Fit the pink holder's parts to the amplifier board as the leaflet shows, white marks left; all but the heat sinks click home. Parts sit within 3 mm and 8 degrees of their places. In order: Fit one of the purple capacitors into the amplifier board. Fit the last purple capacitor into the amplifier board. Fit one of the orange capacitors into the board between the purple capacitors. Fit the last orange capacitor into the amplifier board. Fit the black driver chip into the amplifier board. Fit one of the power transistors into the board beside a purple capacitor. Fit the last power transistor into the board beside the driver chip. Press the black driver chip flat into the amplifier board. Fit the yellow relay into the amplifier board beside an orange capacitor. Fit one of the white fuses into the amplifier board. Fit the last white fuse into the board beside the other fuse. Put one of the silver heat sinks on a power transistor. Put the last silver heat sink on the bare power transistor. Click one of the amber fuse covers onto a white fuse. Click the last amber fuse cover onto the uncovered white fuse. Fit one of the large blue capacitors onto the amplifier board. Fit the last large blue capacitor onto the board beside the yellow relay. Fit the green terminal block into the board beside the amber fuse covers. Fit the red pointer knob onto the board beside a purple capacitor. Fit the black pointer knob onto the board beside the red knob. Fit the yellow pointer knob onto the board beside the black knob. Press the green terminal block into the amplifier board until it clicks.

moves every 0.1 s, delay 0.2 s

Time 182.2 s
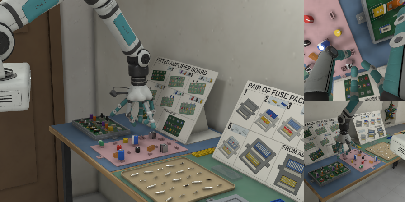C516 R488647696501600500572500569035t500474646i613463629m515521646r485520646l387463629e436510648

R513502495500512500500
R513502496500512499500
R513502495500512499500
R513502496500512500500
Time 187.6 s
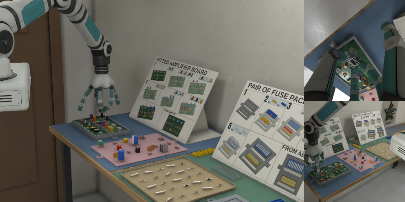C516 R447647747500600500552500414021t500480646i590471644m510514646r490514646l410471645e414523671

hold
R500500499
hold
R499502498i499500501m499491496r501490495
R499503498
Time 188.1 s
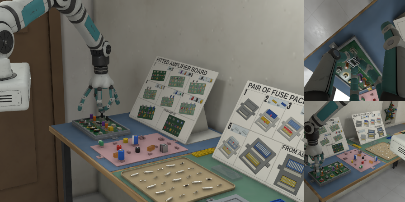C516 R447647747500600500551500414021t500480646i590471644m510514646r490514646l410471645e414523671

R499504498
R499504499t500512494r501491496
R499505499
R499504499
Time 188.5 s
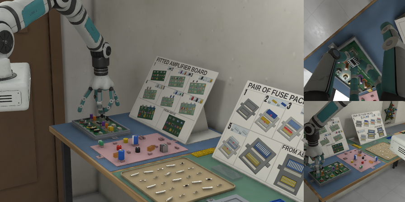C516 R447649747500600500552500414021t500480646i590471645m511514646r490513646l410471645e414524671

R500504499
R500504499
R499504499
R499504499
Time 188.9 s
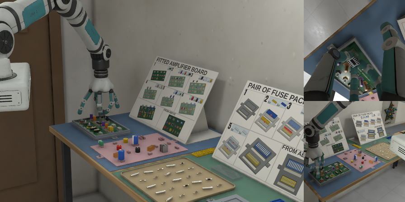C516 R447651747500600500552500414021t500480646i589471645m511514646r490513646l410471645e414526672

R499503499
hold
hold
Rt500506497m500496498r500496498
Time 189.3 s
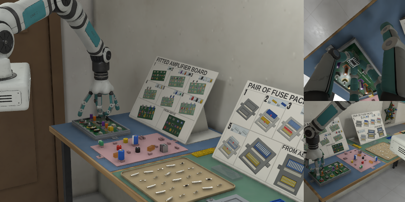C516 R447653747500600500552500414021t500480646i589471645m511514646r490514646l410471645e414527672

Rt500499500m500499500r500499500
Rm500501500r499500500
Rt500499500m501500500r499500500
Rm501501500r499501500
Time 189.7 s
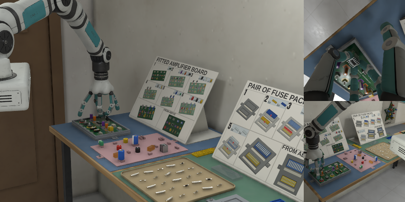C516 R447653747500600501552500414022t500478647i589471645m511514646r489514646l410471645e414527672

Rt500499500
Rt500497500m503503500r498503500
Rm502502500
Ri504499498m502503500r498503500l496499498
Rt500501500i513496492l487496492
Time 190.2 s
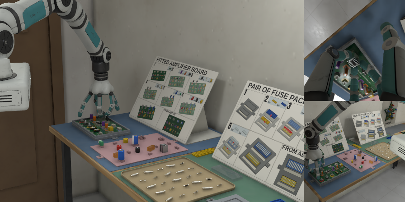C516 R447654747500600500552500414028t500476647i589471645m512517646r488516646l410471645e414528673

R500498499t500501500i516495489m501502500r499502500l483495489
R500497499i515495489l485495490
Ri511497492l490497492
Rl493498494
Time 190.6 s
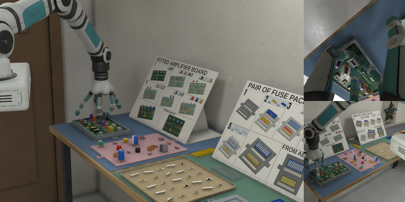C516 R447654747500600500552500414031t500476647i602467638m514519646r486519646l397467637e414528673

Ri505499496
Ri503499497
Ri502499498
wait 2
R499494498t500499500m501501500r499501500
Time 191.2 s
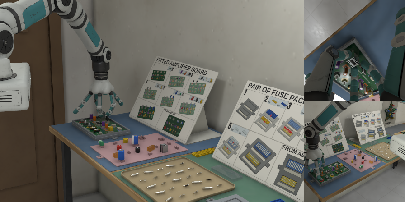C516 R447653747500600500552500414032t500476647i613464629m514519646r486519646l391465632e415527672

R499489498l496499496
R500484498
R502483494t500499500
R510488484
R519495471
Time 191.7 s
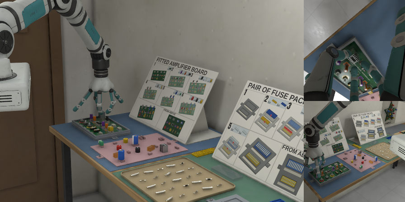C516 R447650746500600501552500414034t500475647i613464629m515520646r485520646l391465632e414524672

R529499458
R536499449
R539500444500499500500
R539500443
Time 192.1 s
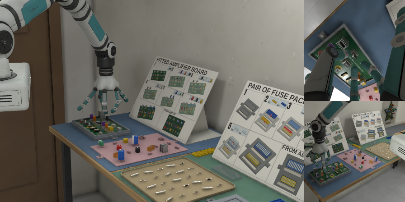C516 R455647735500600501552500414035t500474647i613464629m515520646r485520646l390465632e418517666

R539501443499499500500
R539501444
R540502443
R540501444
